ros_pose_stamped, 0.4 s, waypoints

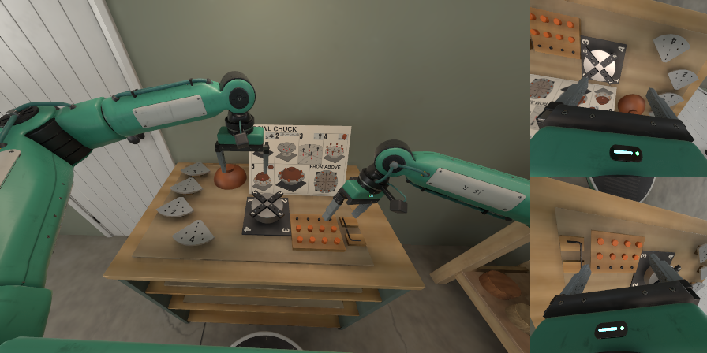R 465 -216 168, -7 29 -95, -33 90 30, 110. L 539 76 279, 0 0 -100, 0 100 0, 110. Base. Camera 140 2 604, 75 3 -66, 3 -100 0
right_pose: {position: {x: 0.4651, y: -0.2161, z: 0.1683}, orientation: {x: 0.169, y: -0.974, z: -0.152, w: 0.011}}
right_gripper: {position: 0.1100}
left_pose: {position: {x: 0.5390, y: 0.0764, z: 0.2785}, orientation: {x: 0.000, y: -1.000, z: -0.001, w: 0.001}}
left_gripper: {position: 0.1100}
base: {forward: 0.0000, left: 0.0000, turn_left: 0.000}

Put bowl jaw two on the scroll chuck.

right_pose: {position: {x: 0.4669, y: -0.1801, z: 0.1719}, orientation: {x: 0.288, y: -0.957, z: -0.014, w: -0.003}}
left_pose: {position: {x: 0.5391, y: 0.0766, z: 0.2791}, orientation: {x: 0.000, y: -1.000, z: 0.000, w: 0.001}}
base: {forward: 0.0000, left: 0.0001, turn_left: 0.000}
